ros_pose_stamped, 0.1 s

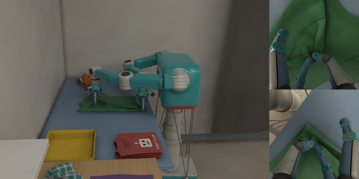R 249 76 44, 0 0 -100, 100 9 0, 0, tips 0 -7 123, 75 0 122, 0 7 124, -75 0 122. L 579 21 50, 0 1 -100, 100 8 0, 0, tips 0 3 123, 75 0 122, 0 -10 124, -76 0 122. Base. Camera 337 1588 786, -2 -92 -38, -100 1 4
right_pose: {position: {x: 0.2490, y: 0.0763, z: 0.0440}, orientation: {x: 0.675, y: 0.738, z: 0.001, w: 0.002}}
right_gripper: {position: 0.0002}
right_thumb: {thumb_x: 0.0000, thumb_y: -0.0071, thumb_z: 0.1234}
right_index: {index_x: 0.0754, index_y: 0.0000, index_z: 0.1216}
right_middle: {middle_x: 0.0000, middle_y: 0.0065, middle_z: 0.1236}
right_ring: {ring_x: -0.0753, ring_y: 0.0000, ring_z: 0.1216}
left_pose: {position: {x: 0.5790, y: 0.0206, z: 0.0503}, orientation: {x: -0.677, y: -0.736, z: -0.002, w: 0.003}}
left_gripper: {position: 0.0000}
left_thumb: {thumb_x: 0.0000, thumb_y: 0.0033, thumb_z: 0.1235}
left_index: {index_x: 0.0752, index_y: 0.0000, index_z: 0.1218}
left_middle: {middle_x: 0.0000, middle_y: -0.0098, middle_z: 0.1236}
left_ring: {ring_x: -0.0762, ring_y: 0.0000, ring_z: 0.1219}
base: {forward: 0.0000, left: 0.0000, turn_left: 0.000}

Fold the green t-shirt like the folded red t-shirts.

right_pose: {position: {x: 0.2482, y: 0.0811, z: 0.0482}, orientation: {x: 0.675, y: 0.738, z: 0.001, w: 0.001}}
right_gripper: {position: 0.0000}
right_thumb: {thumb_x: 0.0000, thumb_y: 0.0199, thumb_z: 0.1019}
right_index: {index_x: 0.0759, index_y: 0.0000, index_z: 0.1214}
right_middle: {middle_x: 0.0000, middle_y: -0.0302, middle_z: 0.0890}
right_ring: {ring_x: -0.0758, ring_y: 0.0000, ring_z: 0.1214}
left_pose: {position: {x: 0.5784, y: 0.0292, z: 0.0615}, orientation: {x: -0.677, y: -0.736, z: -0.001, w: 0.004}}
left_thumb: {thumb_x: 0.0000, thumb_y: -0.0244, thumb_z: 0.1007}
left_index: {index_x: 0.0760, index_y: 0.0000, index_z: 0.1217}
left_middle: {middle_x: 0.0000, middle_y: 0.0280, middle_z: 0.0897}
left_ring: {ring_x: -0.0768, ring_y: 0.0000, ring_z: 0.1216}
